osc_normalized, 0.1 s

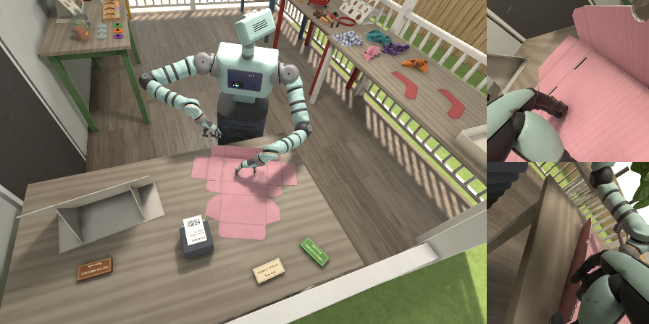R 388 -131 875, 21 4 -98, 7 100 5, 28, tips 13 11 90, 13 67 92, 5 37 63. L 535 78 814, 2 -1 -100, -20 98 -2, 81, tips 13 6 103, 18 -89 104, 4 -90 105. Base. Camera 1263 75 1839, -61 -2 -79, -12 99 7

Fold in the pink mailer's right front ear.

[0.000, 0.000, 0.000, 0.000, 0.000, 0.000, 0.30, 0.000, 0.000, 0.000, 0.000, 0.000, 0.000, 0.000, 0.000, 0.000, 0.000, 0.000, 0.000, 0.000, 0.000, 0.000, -0.68, 0.000, 0.000, 0.000, 0.000, 0.000, 0.000, 0.000, 0.000, 0.000, 0.000, 0.000, 0.000]
